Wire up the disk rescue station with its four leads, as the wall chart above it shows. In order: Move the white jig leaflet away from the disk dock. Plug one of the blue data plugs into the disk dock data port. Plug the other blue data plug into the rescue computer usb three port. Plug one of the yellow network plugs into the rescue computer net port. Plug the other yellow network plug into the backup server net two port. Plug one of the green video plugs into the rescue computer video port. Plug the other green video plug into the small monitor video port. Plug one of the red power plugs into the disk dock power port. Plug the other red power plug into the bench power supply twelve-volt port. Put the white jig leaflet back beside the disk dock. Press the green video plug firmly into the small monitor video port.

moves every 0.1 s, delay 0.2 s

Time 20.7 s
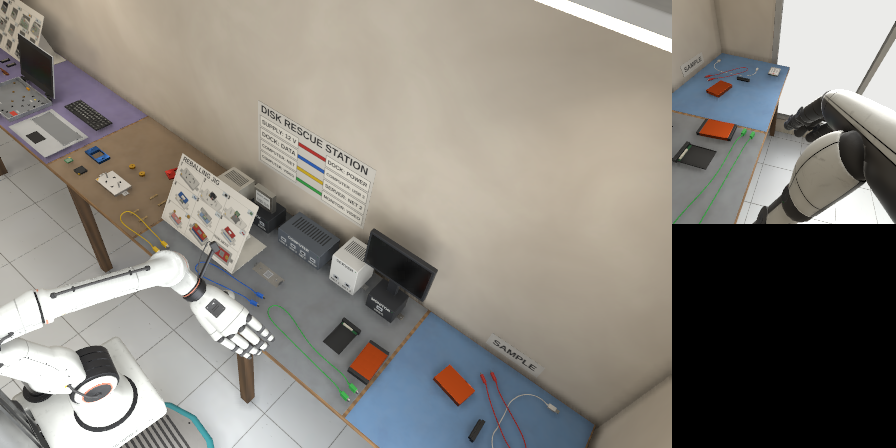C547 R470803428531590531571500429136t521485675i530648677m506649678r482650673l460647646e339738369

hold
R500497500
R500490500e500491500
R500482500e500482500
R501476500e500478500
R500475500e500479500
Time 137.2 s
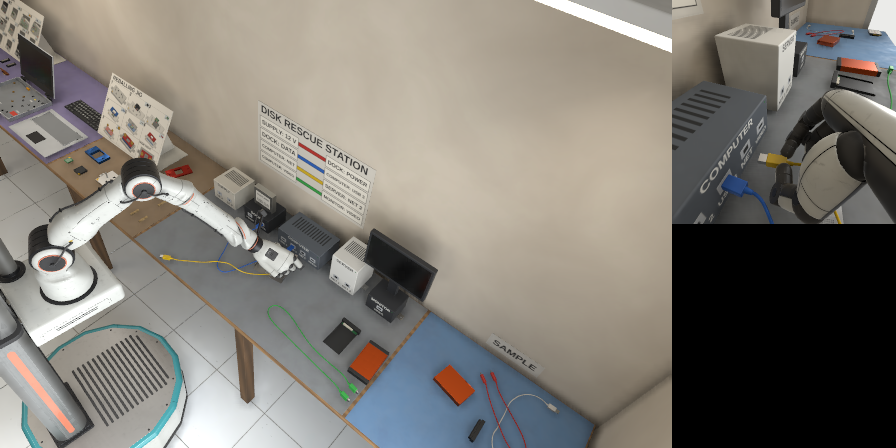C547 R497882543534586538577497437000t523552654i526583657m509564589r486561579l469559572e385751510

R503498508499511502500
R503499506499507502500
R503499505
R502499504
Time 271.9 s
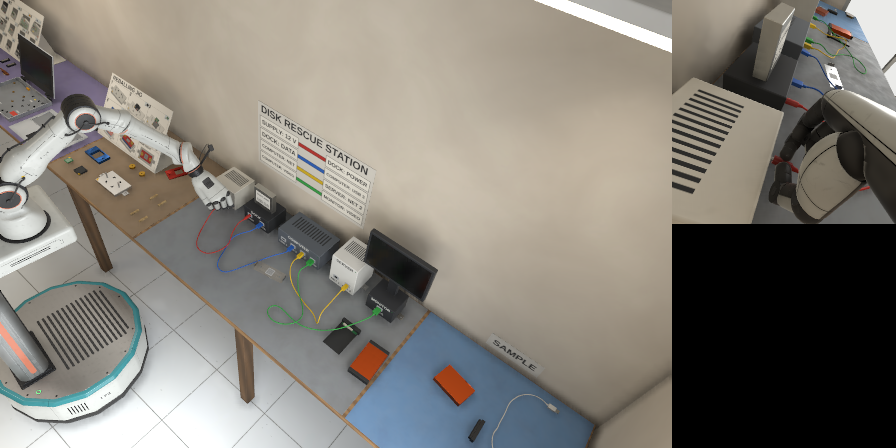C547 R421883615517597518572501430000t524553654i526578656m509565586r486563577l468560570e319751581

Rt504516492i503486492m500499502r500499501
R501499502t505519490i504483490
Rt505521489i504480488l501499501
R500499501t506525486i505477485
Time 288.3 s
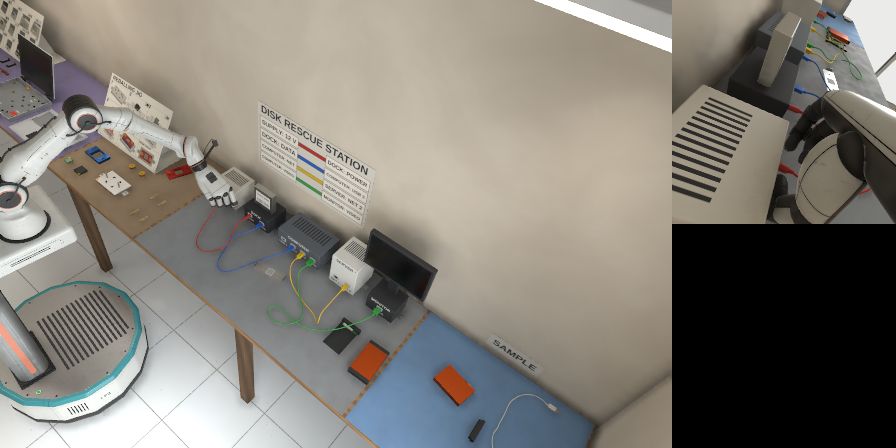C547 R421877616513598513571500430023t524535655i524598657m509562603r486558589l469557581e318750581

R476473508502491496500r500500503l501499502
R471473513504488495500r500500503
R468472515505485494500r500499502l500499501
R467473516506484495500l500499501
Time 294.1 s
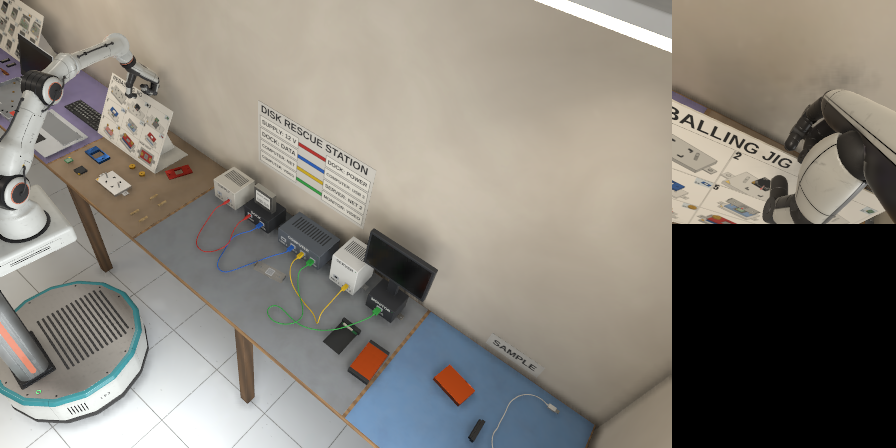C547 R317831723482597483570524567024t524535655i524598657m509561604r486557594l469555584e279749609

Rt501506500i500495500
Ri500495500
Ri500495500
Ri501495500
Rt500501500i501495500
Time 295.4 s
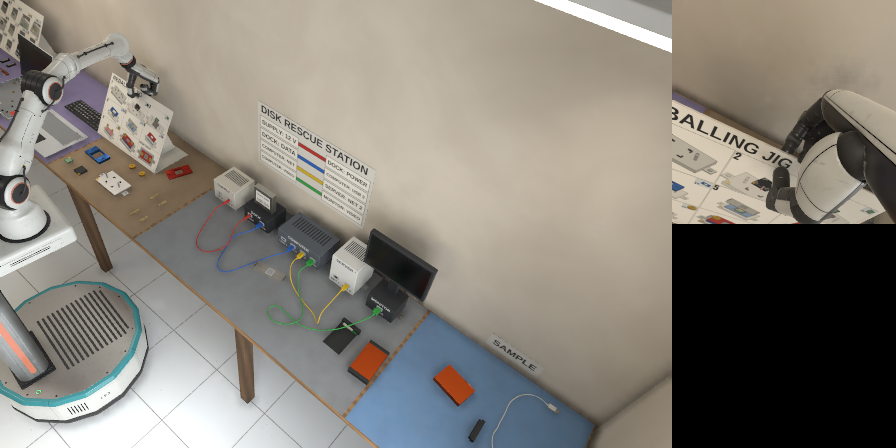C547 R317831723482597483570524567002t525548655i526580657m509561604r486557594l469555584e279749608

Rt500504499i500496499
Rt500505499
Rt500505500
Rt501503499i501496498
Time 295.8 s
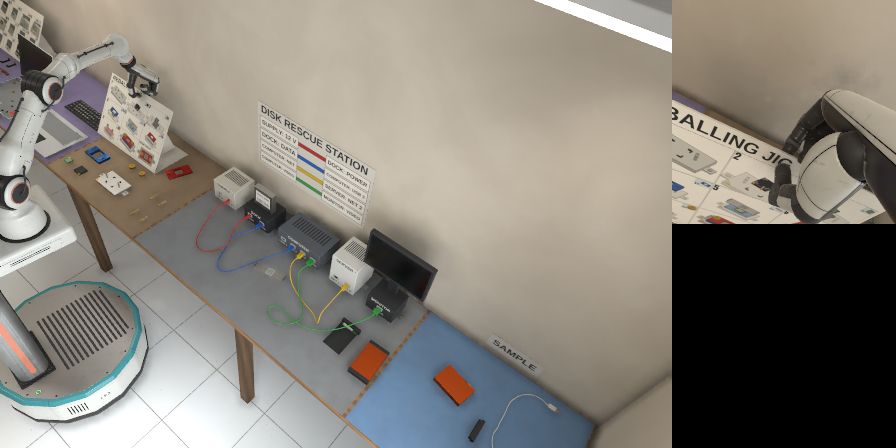C547 R317831723482597483570524567000t524553655i526575657m509561604r486557594l469555584e279749608

Rt502513493i503486492m500500498r500501497l501500498
Rt504523486i505477484m500500495r500500496l501501496
Rt505527484i505475482r500500496
R499500498t505528484i505475482m500500495r500500496l501501496
R497497494m500500496r500500496l501501497
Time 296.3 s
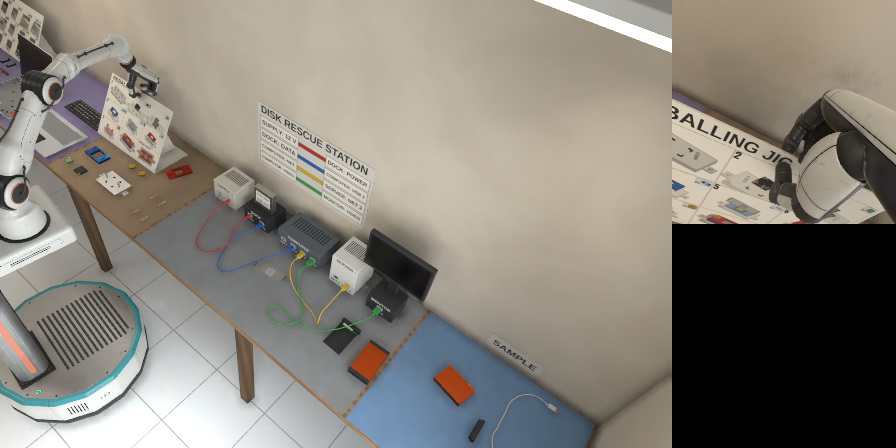C547 R317831723482597483570525567000t524554654i527573656m509562600r486557590l470556581e279750609

R493493489m500500496r500501496l501501497
R488489484501499499500t505527484m500500496r499501496l500501497
R485485480m500500496r499501496l500501497
R486479481m500501496r499501496l500501497
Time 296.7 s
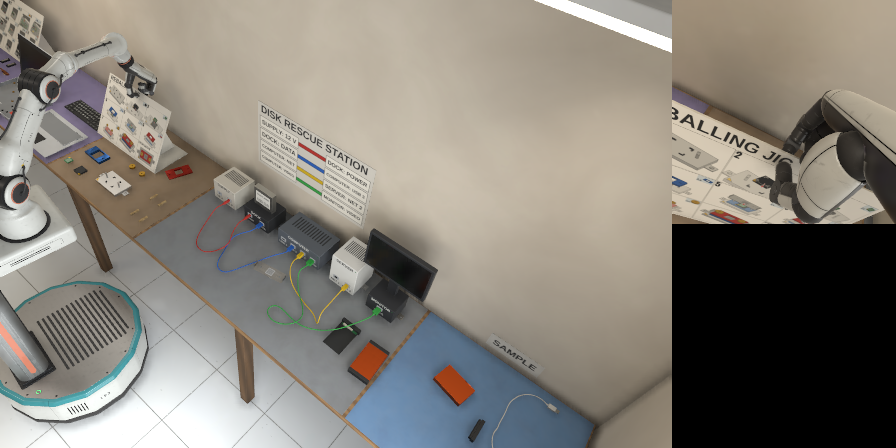C547 R314829719482597483570525567000t524554654i527573656m509562594r486558585l470558577e277744605

R489471486
R494464490m500502498r500502498l500501498
R499461490
R505466483
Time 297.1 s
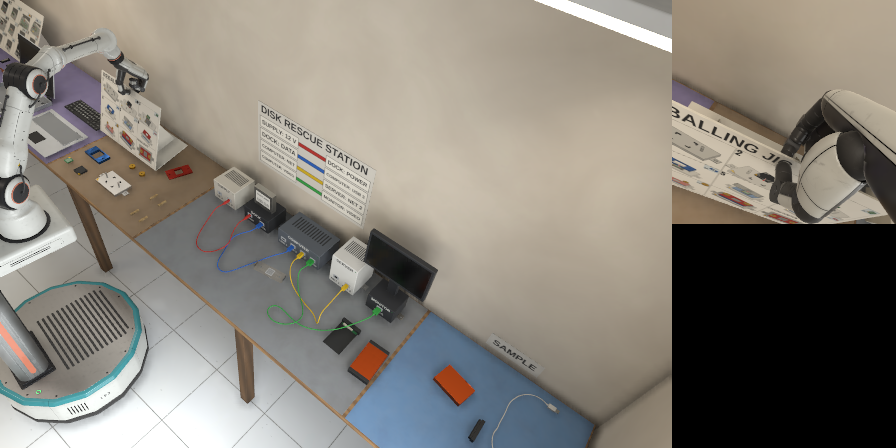C547 R309818713483597484570523568000t524554655i527573656m509563590r486559581l469559573e274736597

R510475472m500500499r499502499
R516485461
R520492453
R522496450
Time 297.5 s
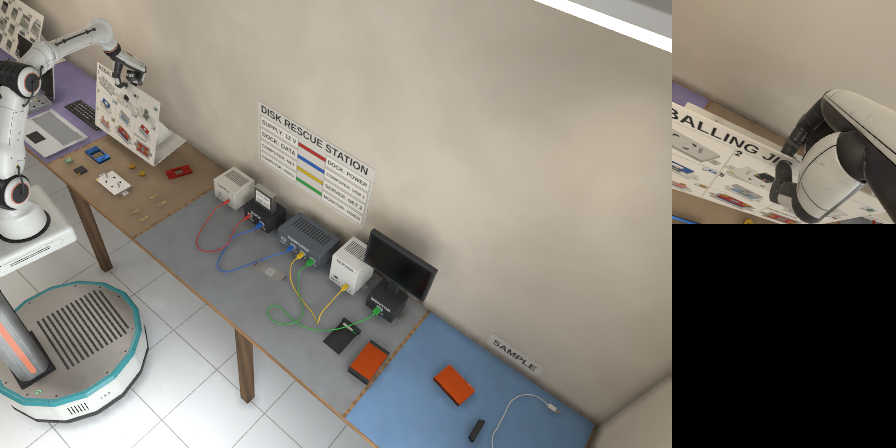C547 R314808702483597484570523568000t524554655i527573656m509564589r485561580l469560573e274728587

R522497450
R523497448
R523497449
R523497450
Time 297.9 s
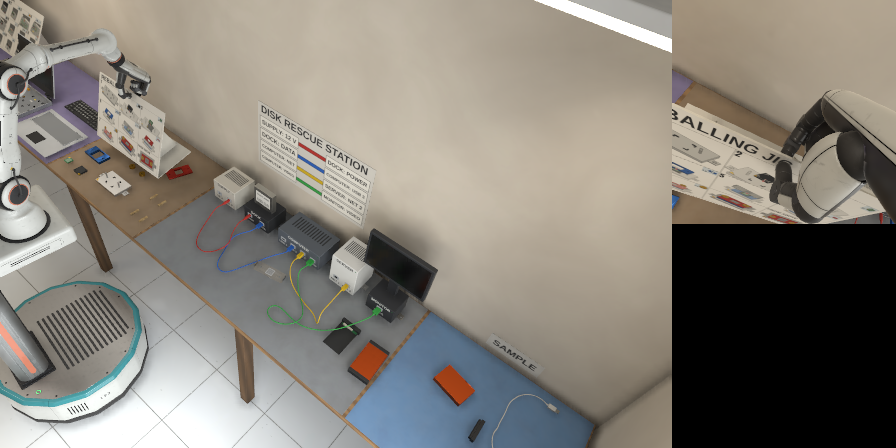C547 R324807680483597484570523568000t524554655i527573656m509564589r485561580l469560573e273720571

R524497451
R526498451
R527498451499501500500
R528499453
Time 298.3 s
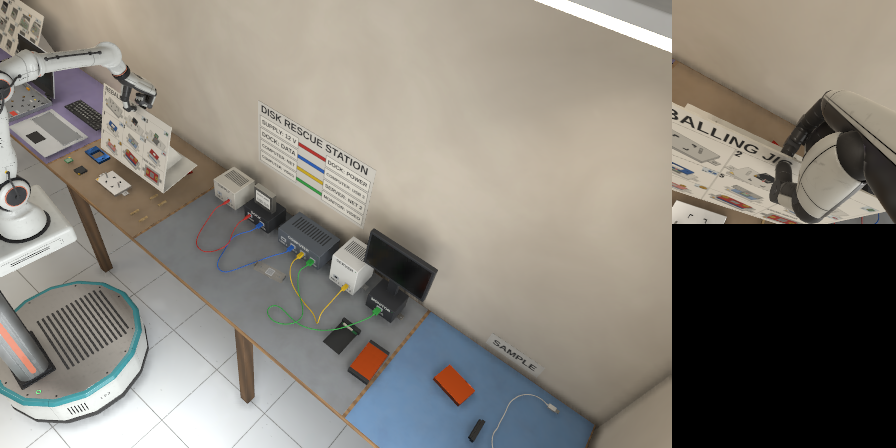C547 R335807659482597484570523568000t524554655i527573656m509564589r485561580l469560573e271716558

R529499454
R530500455t505528483i505476483
R532500455
R533500457
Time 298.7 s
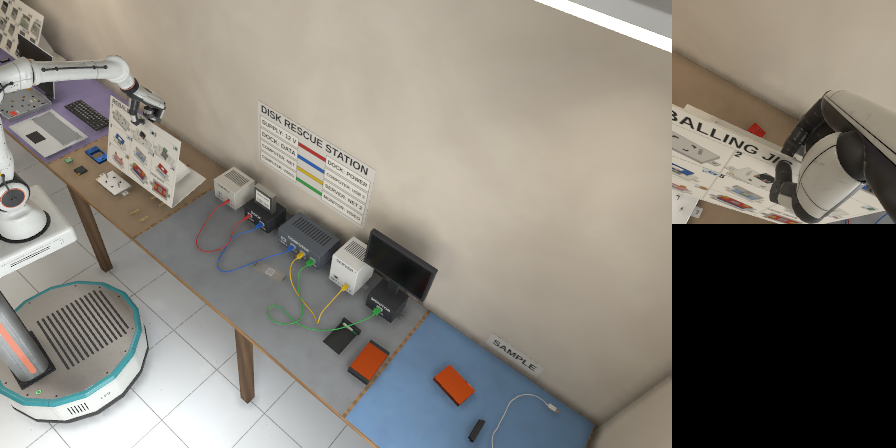C547 R348807639482597485570524567000t524554655i527573656m509564589r485561580l469560573e269715550

R535501456
R535502458
R537502458
R537502459
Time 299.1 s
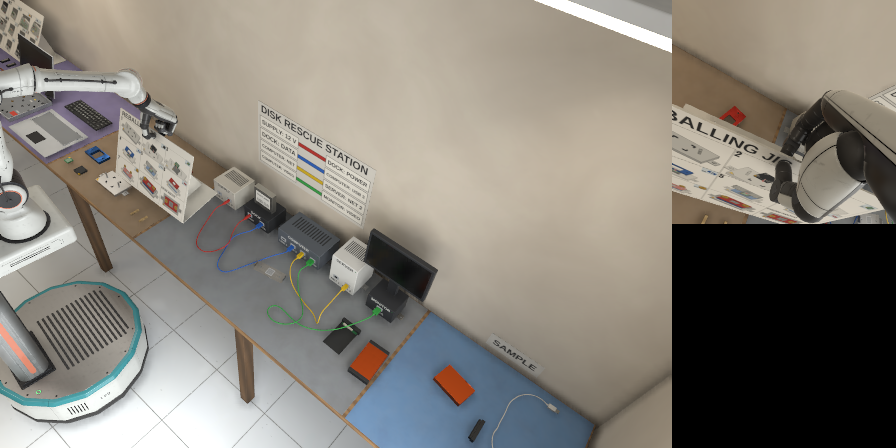C547 R364808620482597484570524567000t524555655i527573657m509564589r485561580l469560573e271715548

R537502460
R537503460
R537503460
R537502460
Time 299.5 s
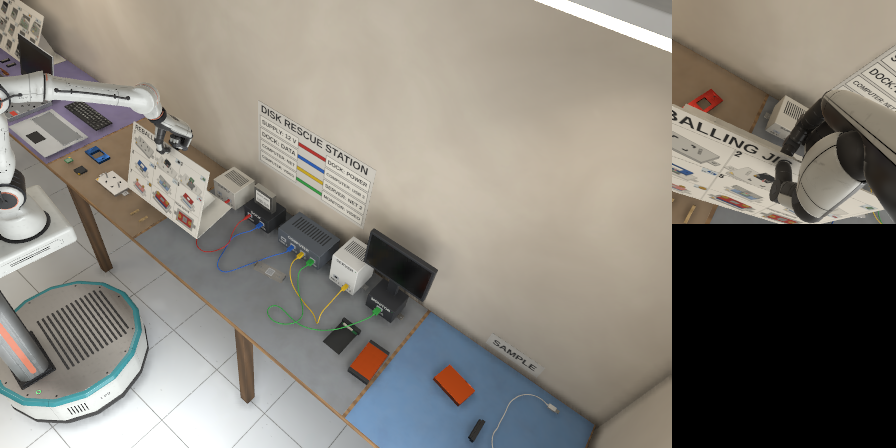C547 R381810603481597484570524567000t524555655i527573657m509564589r485561580l469560573e279716548

R537502460
R536502461
R536502461499501499500
R530505466
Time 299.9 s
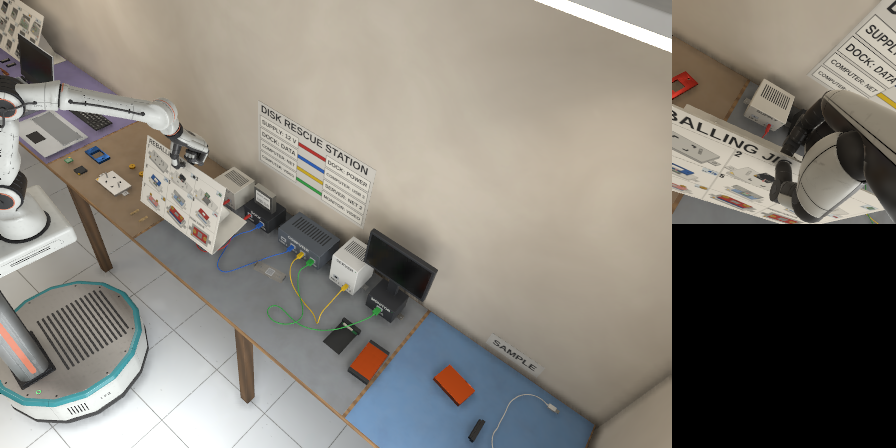C547 R398811586481597484570524567000t524555655i527573657m509564589r485561580l469560573e291720547

R523508473
R513511485
R504512495
R499508500
